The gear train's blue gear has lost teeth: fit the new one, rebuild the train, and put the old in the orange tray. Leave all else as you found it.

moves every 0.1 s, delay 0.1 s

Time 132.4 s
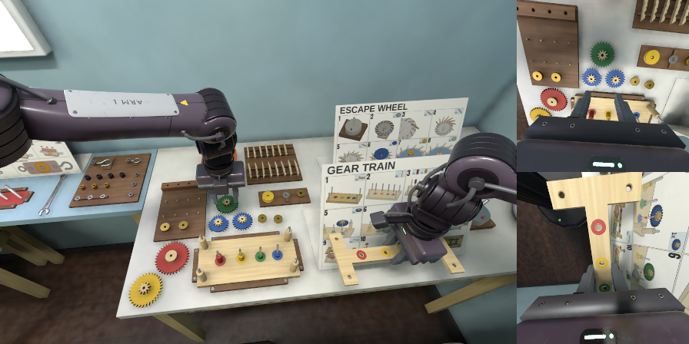C549 R574634300500600500489500599029e626550252 L476636338500600500599500510044e421536295 E494549

L519517501
L521529502
L513531501
L504526500
L499515499
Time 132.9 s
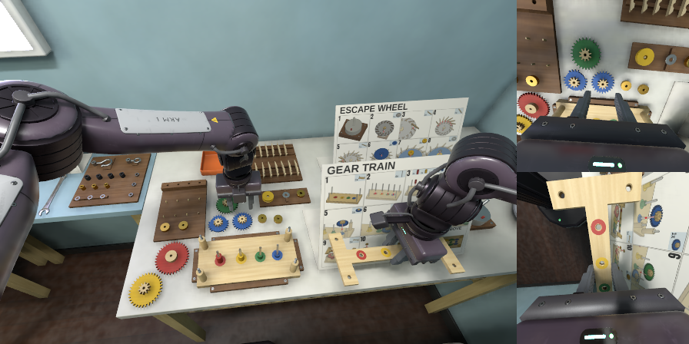C549 R574634300500600500489500599029e626550252 L485648339500600500599500510044e431544298 E494549

hold
hold
hold
hold
hold
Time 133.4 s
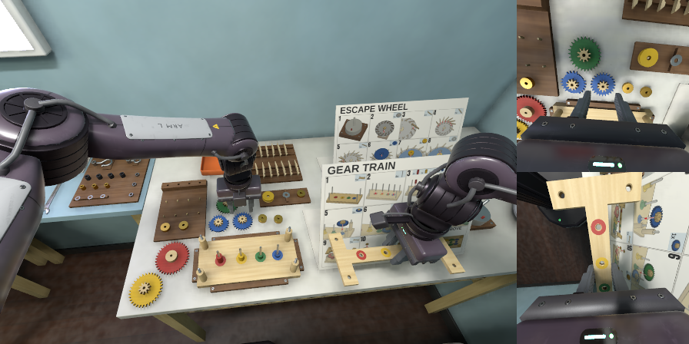C549 R574634300500600500489500599029e626550252 L485650339500600500599500510044e432546298 E494549

L499508499
L499517498
L499524498
L499526499
L499523499
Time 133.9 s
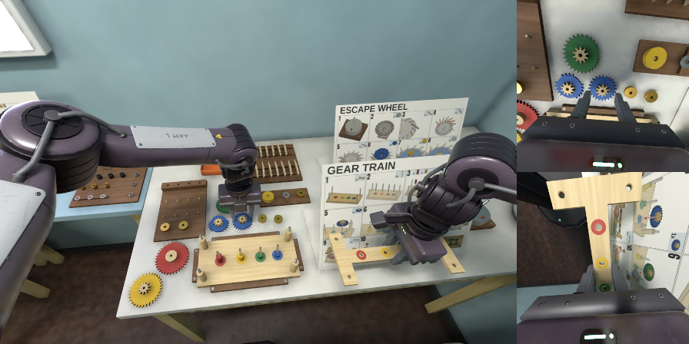C549 R574634300500600500489500599029e626550252 L485659339500600500599500510044e434551299 E494549

L499516498
L499508498
hold
hold
L499499499500500500476
hold
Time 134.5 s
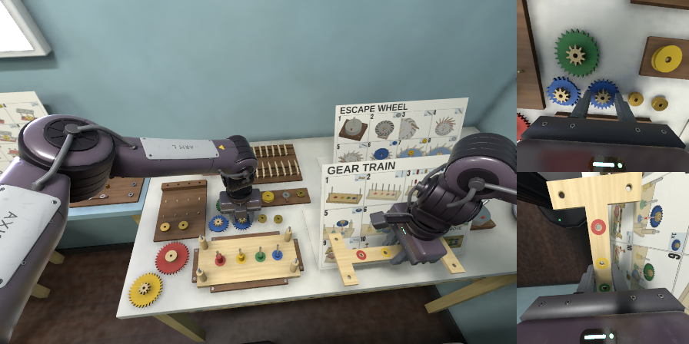C549 R574634300500600500489500599029e626550252 L485665339500600500599500510044e435556299 E494549

hold
hold
hold
hold
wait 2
L499485499500500500490e501489500
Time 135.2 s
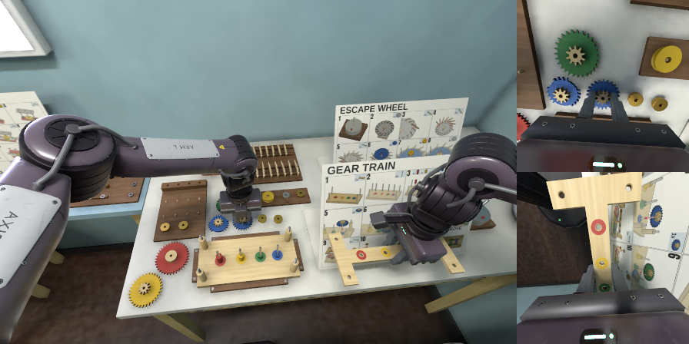C549 R574634300500600500489500599029e626550252 L485665339500600500599500510027e436556299 E494549

L499468498
L501452495
L504445488
L512452472
L521468455
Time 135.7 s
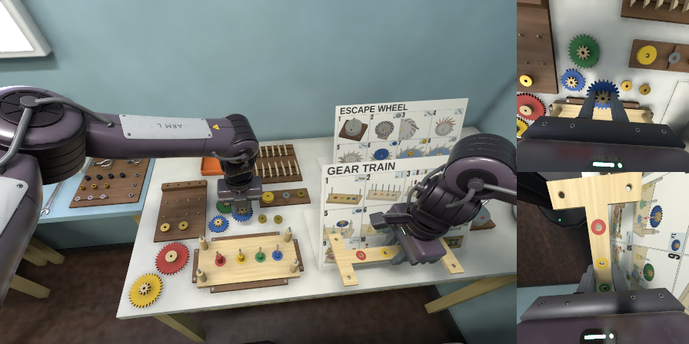C549 R574635300500600499489501599029e626550252 L486647337500600500599500510027e431544298 E494549

L526485446e504492499
L526495446e509499501
L521502456e510503502
L513504470
L506503485
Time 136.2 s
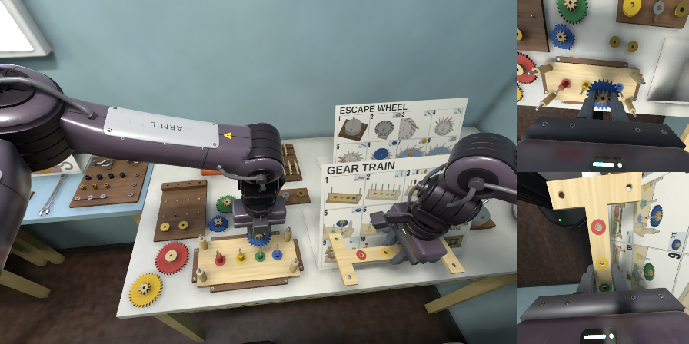C548 R574634300500600500489500599029e626550253 L499638312500600500599500510027e432539298 E494549

hold
hold
hold
L509503500
L520506502
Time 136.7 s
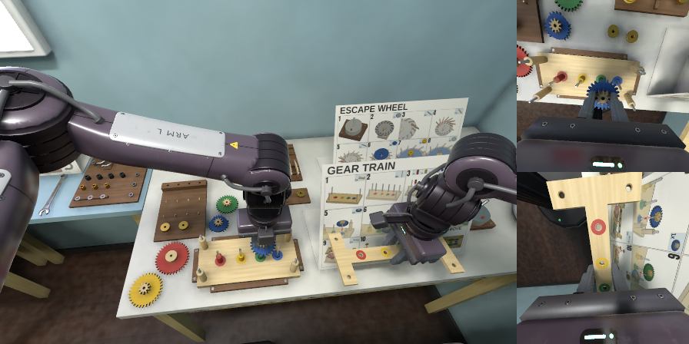C549 R574634300500600500489501599029e626550253 L500639309500600500599500510027e434540298 E494549

L523508503
L521508503
L511510502
L502510500
L499507498
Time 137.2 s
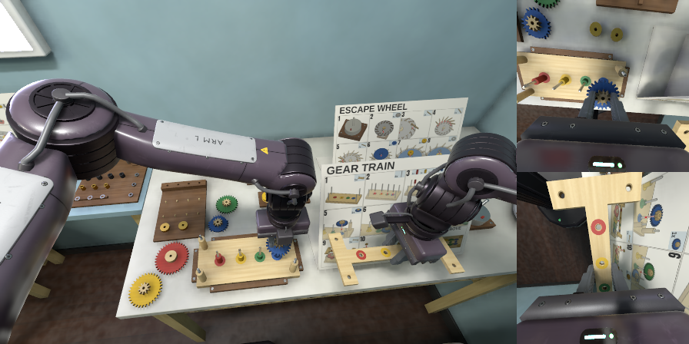C549 R573634300500600500489500599029e625550253 L510644311499600500599501510027e444544299 E494549

hold
L499499499
hold
hold
hold
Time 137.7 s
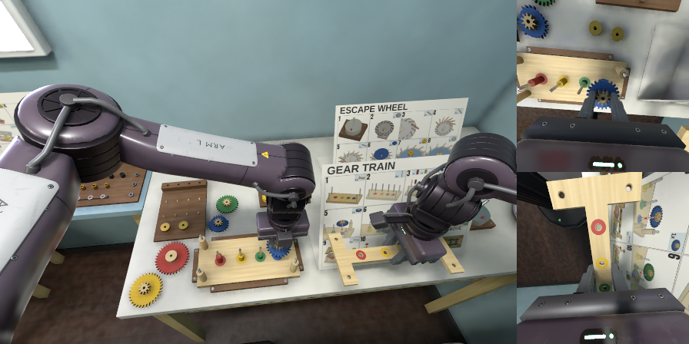C549 R574634300500600500489500599029e626550253 L511646311500600500599500510027e444545299 E494549

L498510499
L499521499
L499523499
L500519499
L499515499
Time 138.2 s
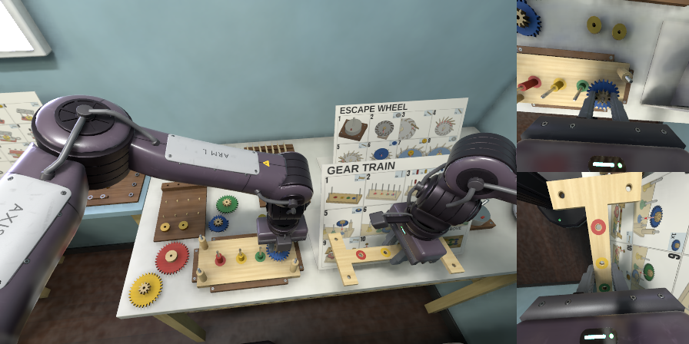C549 R573634300500600500489500599029e626550253 L511653311500600500599500510027e446550299 E494549

L499510498500500499517
L499505498
L499501499501500500500
hold
hold
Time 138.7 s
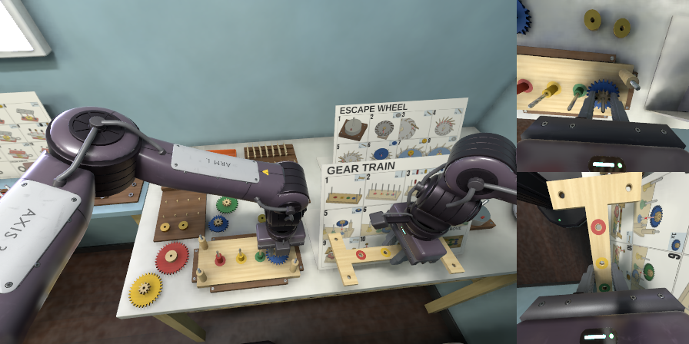C549 R573634300500600500489500599029e626550253 L511658310500600500599500510031e446553299 E494549

hold
hold
hold
L499486499
L499471499
L499461499e495475499
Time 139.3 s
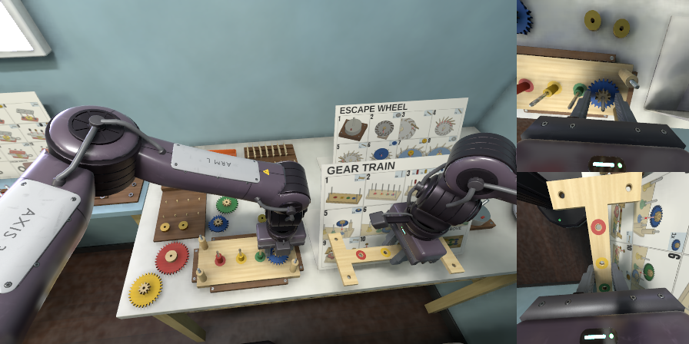C549 R573634300500600500489500599029e626550253 L511656310500600500599500510044e446551299 E494549

L496458501
L487464512
L476475525
L466487536
L460496543
